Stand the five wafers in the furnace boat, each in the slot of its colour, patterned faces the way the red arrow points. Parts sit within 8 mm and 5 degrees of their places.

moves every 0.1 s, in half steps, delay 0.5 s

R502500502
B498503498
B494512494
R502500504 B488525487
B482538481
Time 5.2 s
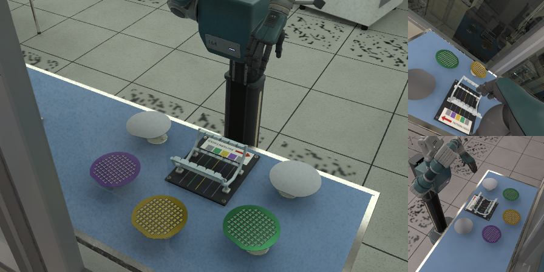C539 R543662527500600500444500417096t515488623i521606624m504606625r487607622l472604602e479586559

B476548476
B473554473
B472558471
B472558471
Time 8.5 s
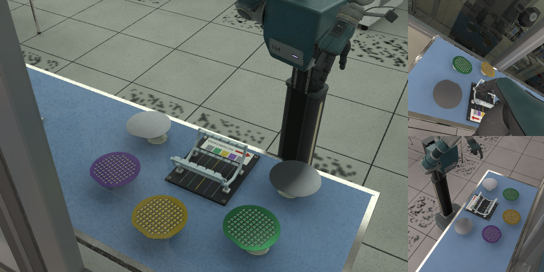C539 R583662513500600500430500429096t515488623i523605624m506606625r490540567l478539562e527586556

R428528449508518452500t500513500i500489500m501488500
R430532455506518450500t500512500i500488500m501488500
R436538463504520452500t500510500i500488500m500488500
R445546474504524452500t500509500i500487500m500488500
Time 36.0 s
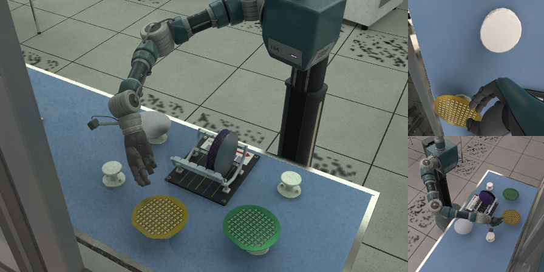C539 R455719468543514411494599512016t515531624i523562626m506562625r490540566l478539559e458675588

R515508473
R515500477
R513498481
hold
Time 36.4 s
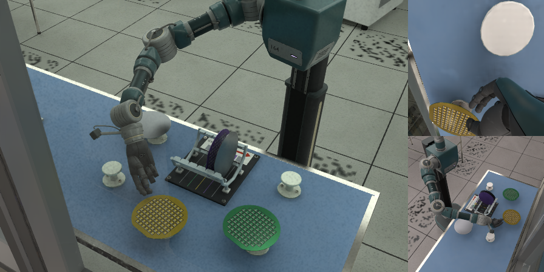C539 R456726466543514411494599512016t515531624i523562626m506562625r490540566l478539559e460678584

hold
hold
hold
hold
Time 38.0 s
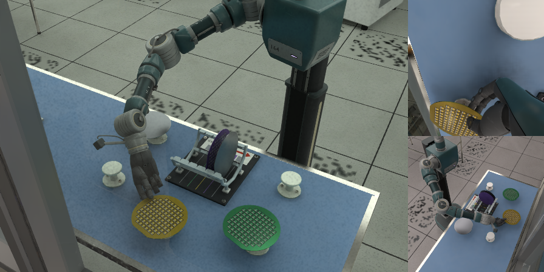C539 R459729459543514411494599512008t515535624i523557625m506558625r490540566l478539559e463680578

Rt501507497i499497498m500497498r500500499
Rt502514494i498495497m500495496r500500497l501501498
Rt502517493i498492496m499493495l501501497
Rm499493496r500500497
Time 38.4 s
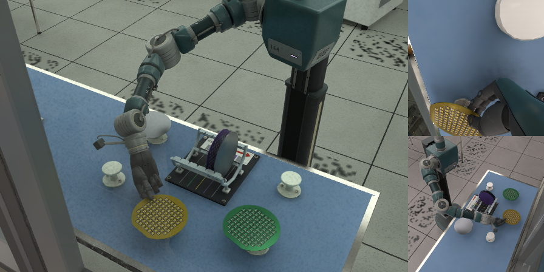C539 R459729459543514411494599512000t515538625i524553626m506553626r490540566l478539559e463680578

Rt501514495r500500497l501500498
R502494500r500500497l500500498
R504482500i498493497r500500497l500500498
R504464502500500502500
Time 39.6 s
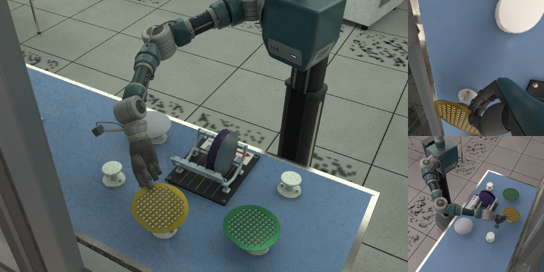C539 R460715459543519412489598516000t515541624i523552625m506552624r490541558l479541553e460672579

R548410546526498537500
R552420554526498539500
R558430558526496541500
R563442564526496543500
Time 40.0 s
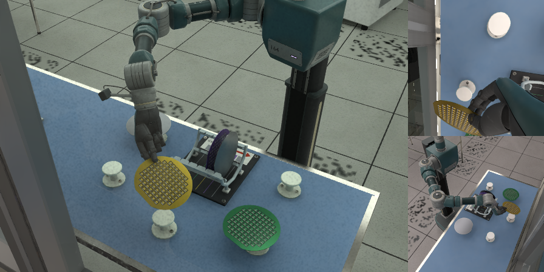C539 R465693463539538416472592529000t515541624i523552625m506552624r490542557l478542551e457652579

R565452565526496543500
R569464569526494543500
R573478569526494543500e539434482
R575496569526494543500e545438472
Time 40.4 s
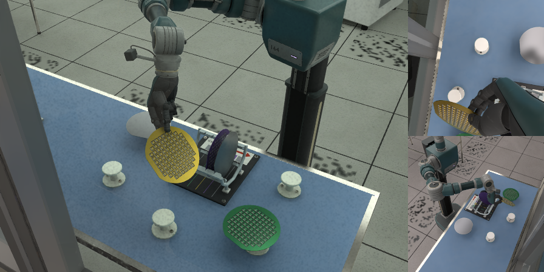C539 R473676474526561425449575543000t515541624i523552625m506552624r490542556l478542551e459633579

R575518565526494543500
R572542557526492543500
R566564545524492537500
R555578530519494531500
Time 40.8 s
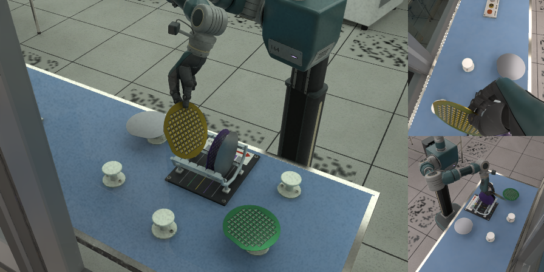C539 R485668488507578437429547552000t515541624i523552625m506552624r490542556l478542551e465618579

R539578518515496521500
R524568509511496514500
R514546507
R508522504502498502500
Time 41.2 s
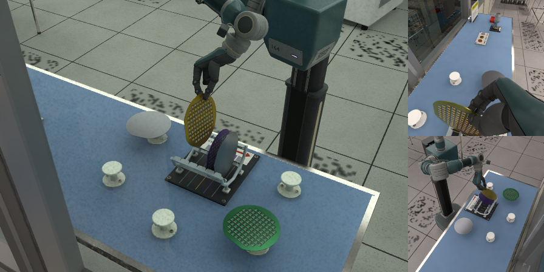C539 R498673501484586451417515553000t515541624i523552625m506552624r490542556l478542551e475607571

R504504502
hold
hold
hold
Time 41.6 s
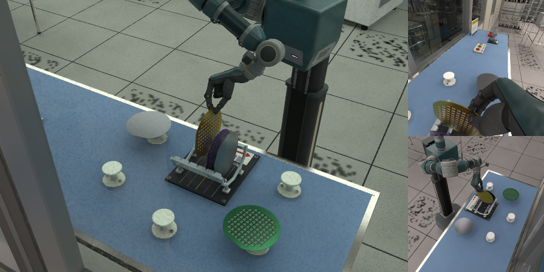C539 R504688505473587458414498551000t515541624i523552625m506552624r490542556l478542551e483611557

hold
R502498500
hold
hold
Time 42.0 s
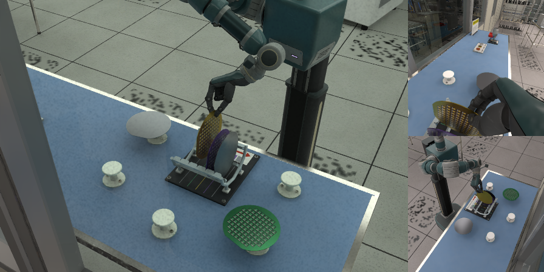C539 R504689505473587458414497551000t515541624i523552625m506552624r490542556l478542551e483612556

hold
Rr500501499l501499502
hold
hold
Rl501499501
hold
Rl501499501
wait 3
R504510498500500502500
R504520496
R504526496500498502500
R504526496
R504526498500498500500
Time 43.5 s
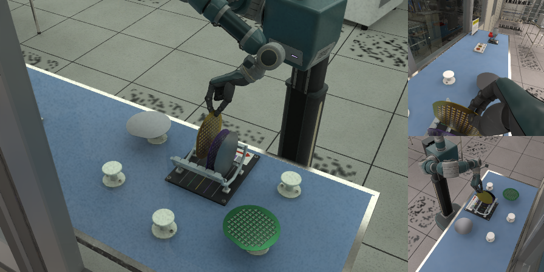C539 R504689505473587459414498551000t515541624i523552625m506552624r490543556l479539553e483612556

R504526500
R502526502
R504526502
R504522502
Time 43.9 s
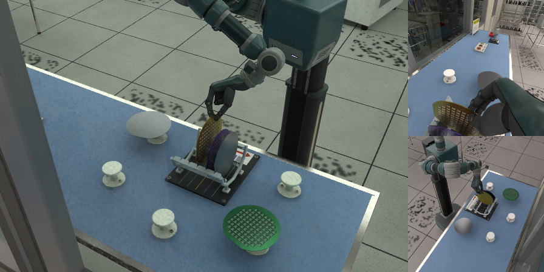C539 R504693504472587458414497550000t515541624i523552625m506552624r490543556l479539553e484614554

R504520500
R502516500
R502514500
hold
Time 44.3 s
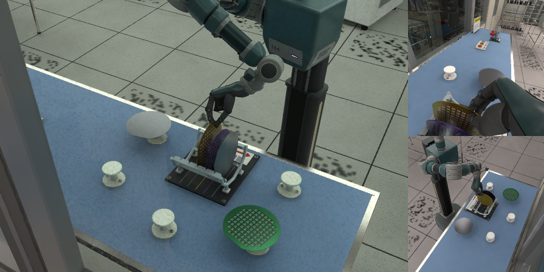C539 R504699504473587458413497550000t515541624i523552625m506552624r490543556l479539553e484618552

hold
hold
Rt501511496i499495498m500495498l500499501
R500500498t500504499i500498499m500498499
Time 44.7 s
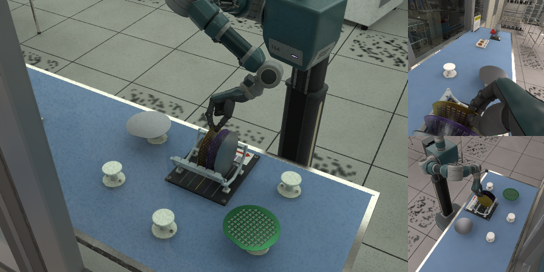C539 R505703504473587458413497550000t515541624i523552625m506552624r490543556l479539553e484620550

Rt500499500i500501500m500501500l500501500
R502500500t500499500i500501500l500501499
R502498502t500498500i500502500m500502500
R502492502t500498500i500503500m500503500l501500500
R506472504500500498500t500494500i500506500m500507500r500499502l501500501
R508450506500498492500t500494500i500507500m500507500r500498504
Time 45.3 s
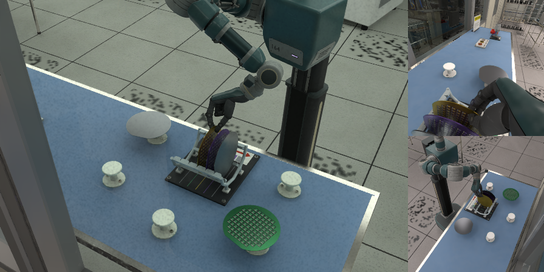C539 R505703504473587458413497550000t515540624i523552625m506552624r490543556l479539554e484621550

R506440490501496476500r500497505l500500502
R501442470500492460500i500503501m500503501r500499506l500500504
R494458446498490450500r500499504
R491474434496488446500t500499500i500501500l500500503
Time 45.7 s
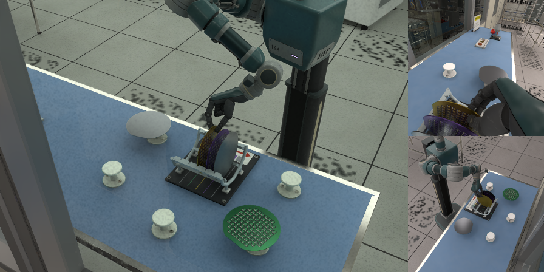C539 R504702504473587458413497550002t515538624i523555625m506555624r490543555l478540553e484620550

R489490424494486444500r500500502
R491498420490486444500r500500502l500500502
R491508418490486444500r500500502l501500501
R491516418488484444500r500500502
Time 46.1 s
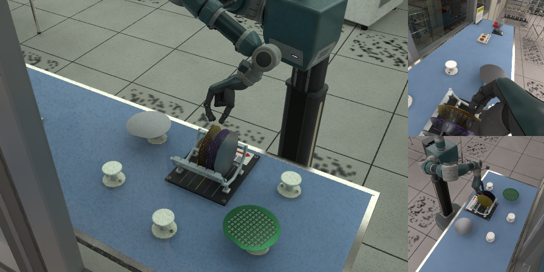C539 R506692502488590458413510547015t515532624i523562625m506561625r490540561l478539556e478616559

R491524416488484446500
R493532416486486447500
R495544416486488447500
R497554418486488447500
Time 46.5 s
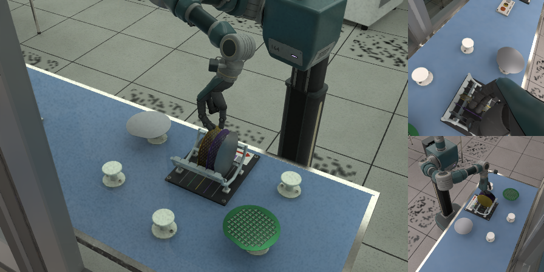C539 R505688487526586455419545539016t515531624i523562625m506562625r490540564l478539559e469624566

R499566424484490451500
R501576430484492453500
R504584444484494459500
R506586458487496465500
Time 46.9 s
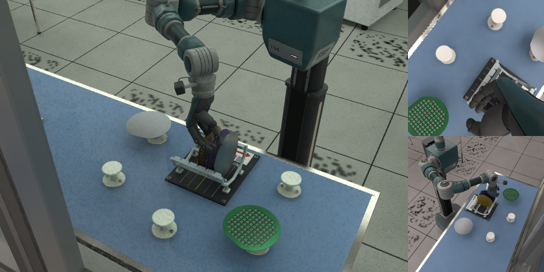C539 R503691470560565454439575526016t515531624i523563625m506562625r490540566l479539559e465640565

R507576476489500476500
R508560488493500486500
R506534496498500494500
hold
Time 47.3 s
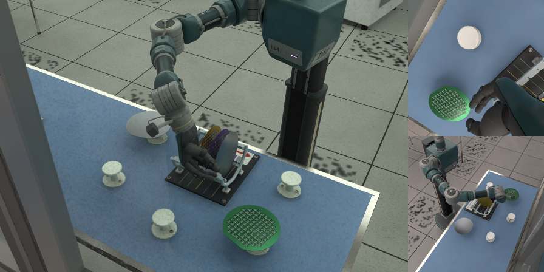C539 R502702454582534454468594514016t515531624i523563625m506562625r490540566l479539559e470660557

hold
R504498502
R504500502
R508512500
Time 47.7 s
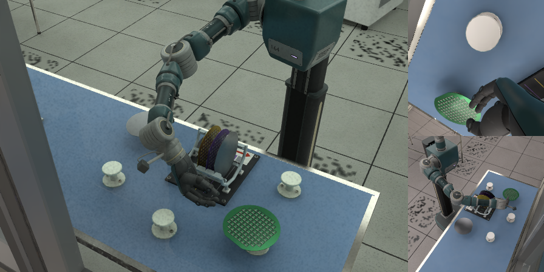C539 R503717448587515453487599506016t515531624i523563625m506562625r490540566l479539559e478674552

R510526498
R514536495
R516536493
R524534491
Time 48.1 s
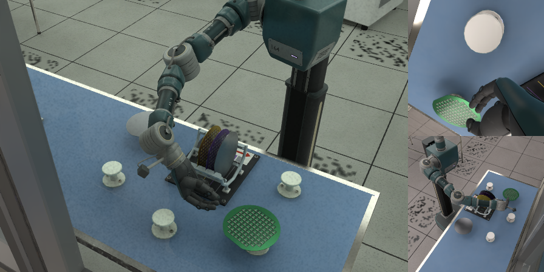C539 R503719448587514454488599506016t515531624i523563625m506562625r490540566l479539559e479675551

R526528489
R529518487
R529510487
R530502489
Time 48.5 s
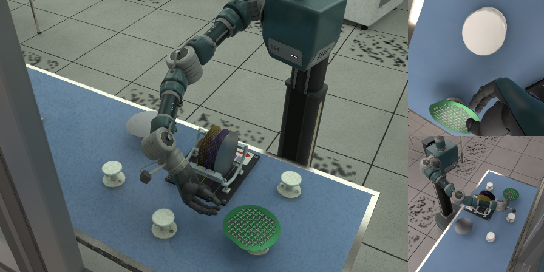C539 R504724447587514454488599506016t515531624i523563625m506562625r490540566l479539559e481677550

R524500491
R514498495
hold
hold
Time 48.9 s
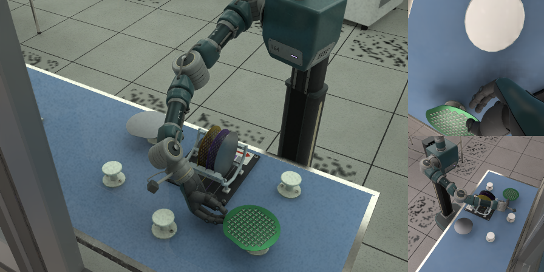C539 R509729444587514454488599506016t515531624i523563625m506562625r490540566l479539559e487680547

hold
hold
hold
R504498504
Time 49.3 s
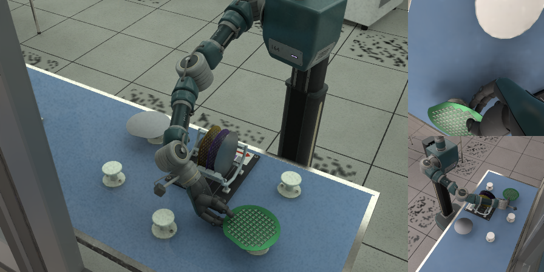C539 R513730442587514454487599506016t515531624i523563625m506562625r490540566l479539559e489680544

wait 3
Rt500501500i500498500m500497500
Rt500504500i500496500m500495500
Rm500495500
Ri500496500m500495500
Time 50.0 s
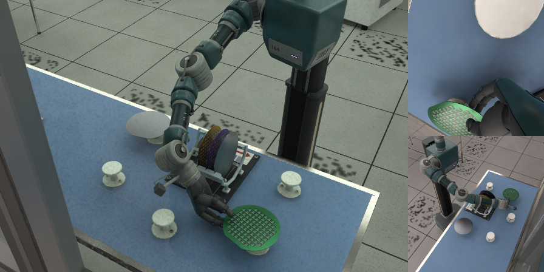C539 R513729442587514453487599506016t515531624i523563625m506562625r490540566l479539559e489680545

Rt500503500i500496500m500495500
Rt500503500i500496500m500495500
Rt500503500i500496500m500495499
Rt500503500i500495500
Rt500502500m500499500
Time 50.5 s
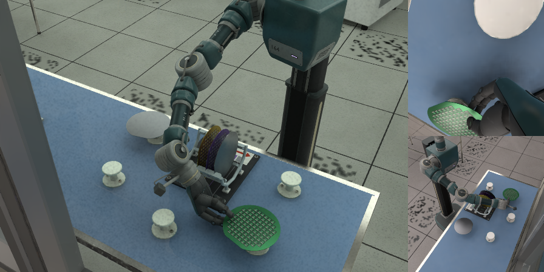C539 R513729442587514453487599506009t515535624i523559625m506557625r490540566l479539559e489680545

R502494502t500505499i500499499m500497499r500500499
R502488504t501511496i499497498m499494497r500500497l500500497
R502474504t502516494i498495497m499492495
R500456504500502502500t502514494i498494497r500500497
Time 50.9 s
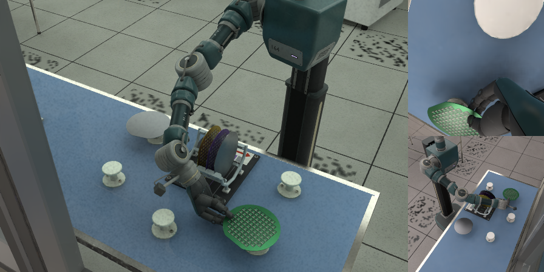C539 R513729442587514454487599506001t515537624i523554625m506552625r490540566l479539559e489680545

R500428504500502508500t501514495i498492497m499491496r500500497l501501498
R496406508502502512500r500500497l501501498
R497390514505502516500r500500497l501501498
R495384520505502520500t501515494i499493497m500493496r500500497l500500498e461412514
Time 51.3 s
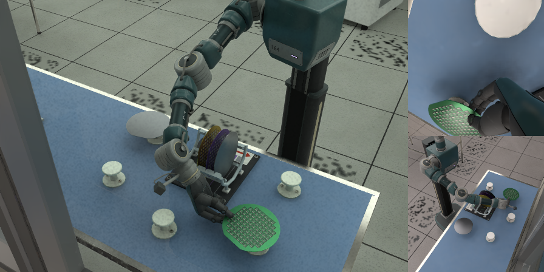C539 R513728443587514453487599506000t515540624i523552625m506551625r490540564l479539558e488679545

R493380526505504526500e463402520
R491380532507506530500r500501498l500500498
R490386540509508534500
R490392550509508536500
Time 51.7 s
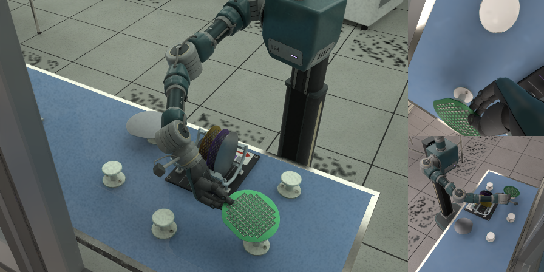C539 R512713444586520452482598508000t515539624i523552625m505550625r490540561l479540555e481673548

R490400560510510538500r499501499l500501499
R489408569510512540500
R487418573510514544500
R487428579510514544500r500501499
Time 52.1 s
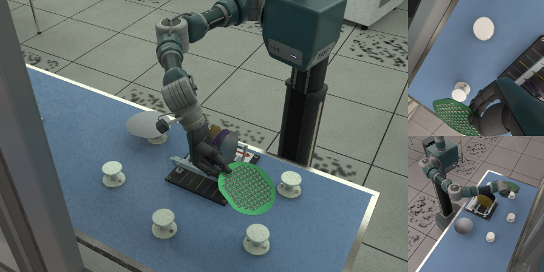C539 R510690449578537451464592513000t515540624i523552625m506550625r491541558l479540553e473654553

R489438583510514544500
R486448587510514546500
R486458587510514546500
R486468587510514544500e516436541
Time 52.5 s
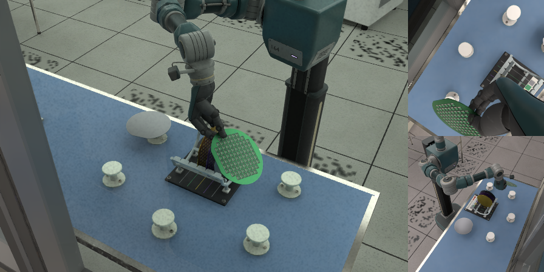C539 R506671462561560448442578522000t515540624i523552625m506550625r490542557l478541552e470633560

R486480587510514544500
R486494587510514546500
R489520585510512546500
R495546576510510542500
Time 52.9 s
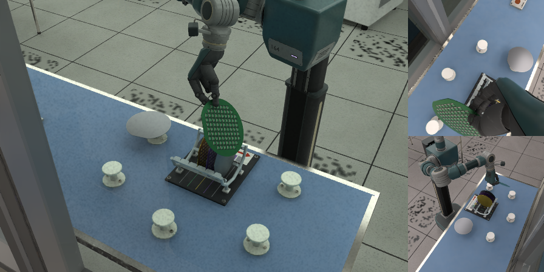C539 R501660479533578447424555534000t515540624i523552625m506550625r490542556l478541551e471616569

R504576558511510536500e521492473
R514596539511508530500e540488450
R519604521509504522500i499494498r500501499e541500434
R520596511507502516500e529520433
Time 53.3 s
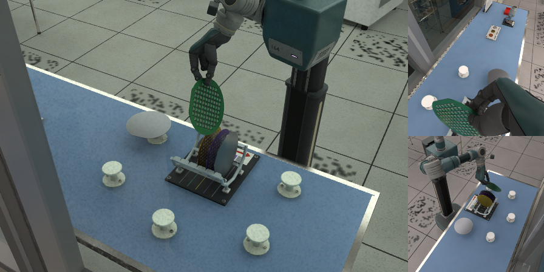C539 R497657497501586450415527544000t515540624i523552625m506550625r490542556l478541551e474604578

R516582505504502508500e516532441
R510562502502502504500
R506532502
R506510502
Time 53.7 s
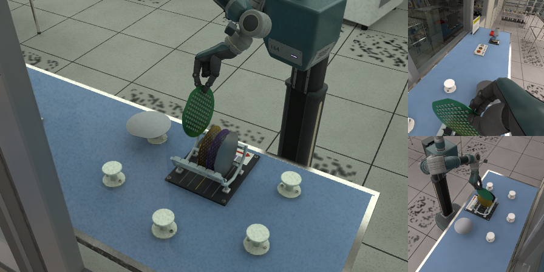C539 R496673508478587456414503550000t515540624i523552625m506550625r490542556l478541551e479600574

hold
hold
hold
hold
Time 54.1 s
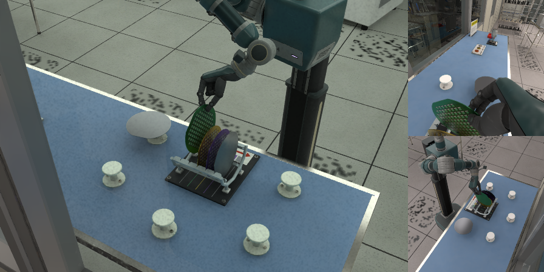C539 R498688509472587458414497552000t515540624i524552625m506550625r490543556l478541551e484605562

R502500498
hold
R504500498
hold
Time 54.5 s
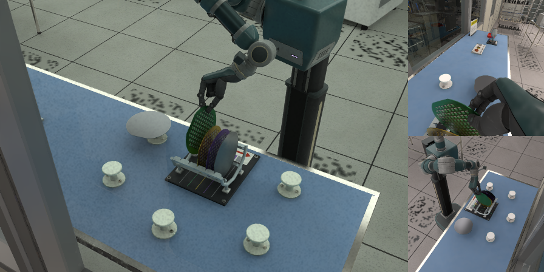C539 R498689509472587458414497552000t515540624i524552625m506550625r490543556l478541551e484605561

hold
hold
Rl501499502
hold
hold
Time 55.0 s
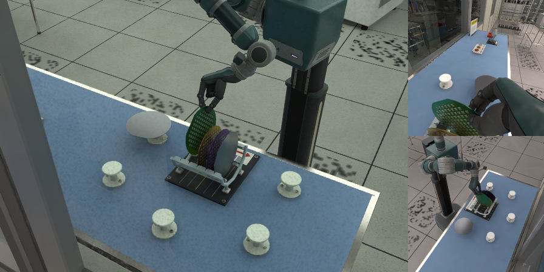C539 R498689509472587458414498552000t515540624i524552625m506550625r490543556l478541551e484606561

Rl501499501
hold
Rl501499501
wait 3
R502508498502496504500
R504518498504494506500
R506522496506490510500
R504522496504490510500
R504522498504492508500
R504524500502494504500
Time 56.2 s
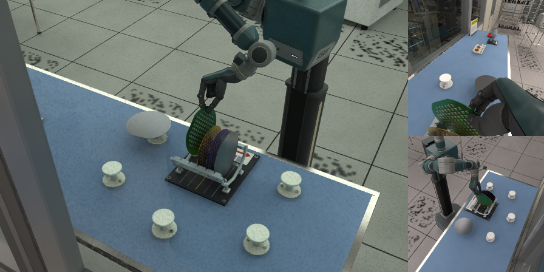C539 R498689509472587458414498552000t515540624i524552625m506550625r490543556l479539553e484606561

R504524500
R502524500500500502500
R502524500
R504522500
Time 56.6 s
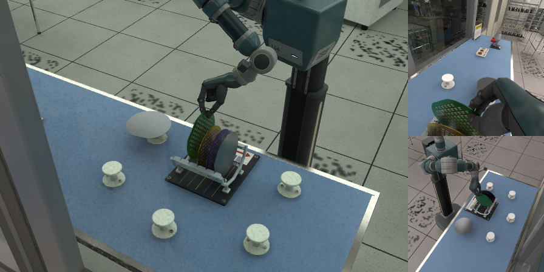C539 R498693508470586460412491546000t515540624i524552625m506550625r490543556l479539553e486607557

R504520502
R504518502
R502516502
R502512500
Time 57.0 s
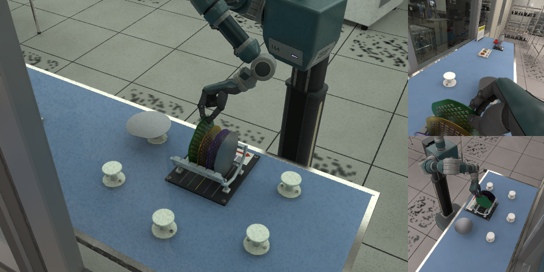C539 R498698508469586460411489544000t515540624i524552625m506550625r490543556l479539553e486610554

hold
hold
hold
Rt501511496i499495498m499494497l500499501
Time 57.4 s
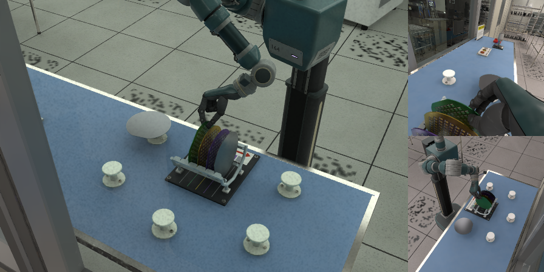C539 R499702508469586460411489544000t515540624i524552625m506550625r490543556l479539553e487613552

R502500500t500504499i500498499m500498499
Rt500499500i500501500m500501500l500501500
Rt500499500i500502500l500501499
R502498500t500498500i500502500m500502500
R502492502t500498500i500503500m500503500
R502474508500500496500t500495500i500505500m500507500r500499502l501500501
R503456516502500490500t500496500i500505500m500507500r500497503l501500504
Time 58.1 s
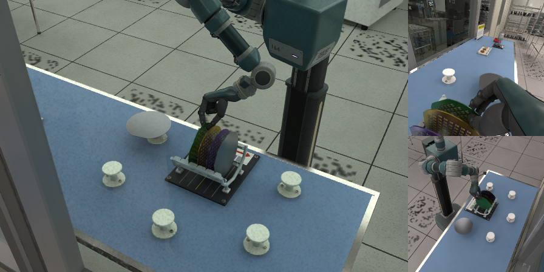C539 R499704508469586460411489544000t515539624i524552625m506551625r490543556l479538554e487614551

R491450522501500474500t500498500r500499505
R475456527500500460500r500499503l500500503
R451474532498500450500m500501500r500499506l500500502
R433490535496500446500l500500502
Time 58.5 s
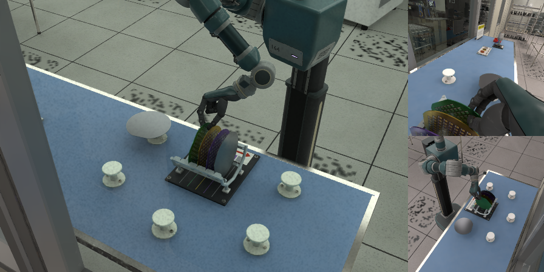C539 R499703508469586460411489544003t515536624i524555625m506554625r490543555l478539553e487614552

R424504539494500448500r500500504
R420510543492500450500r500500502e434554661
R418514545490498454500e454558654
R420516547488498456500
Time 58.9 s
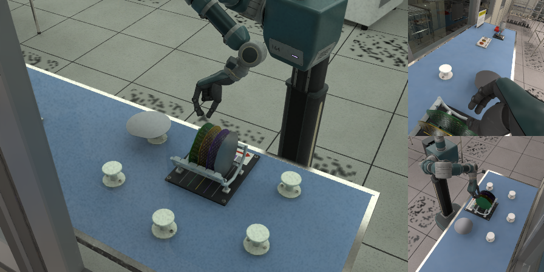C539 R496694513487591460411507544011t515533624i524560625m506560625r490541560l479539557e477609566

R420520547488500460500
R422524549488500460500
R426526551486500463500
R428526553486500463500
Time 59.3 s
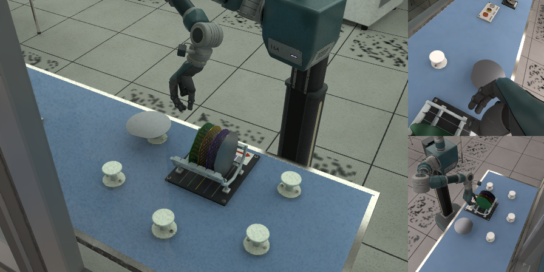C539 R481695521521587456419541543011t515533624i524560625m506560625r490540565l479539559e460616597

R430528555487500465500
R432530555485500465500
R434534557485500465500
R436536559483502465500e509534532
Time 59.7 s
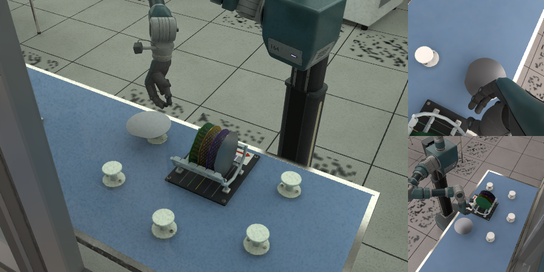C539 R465698530545574449435566538011t515533624i524560625m506560625r490540566l479539559e456630624

R436538563483502467500e507530522
R438540563481504467500e502530510
R444540560479504471500e500530504
R452540554479504475500e496528494
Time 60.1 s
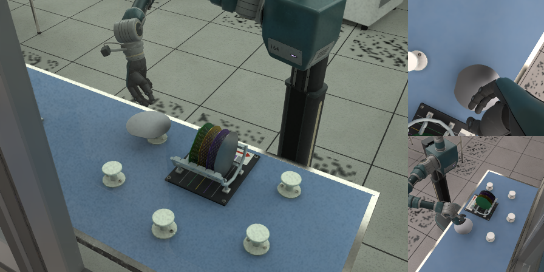C539 R451704541561554442455584530011t515533624i524560625m506560625r490540566l479539559e458641639

R466538541485504483500
R479536527490504488500
R492522512
hold
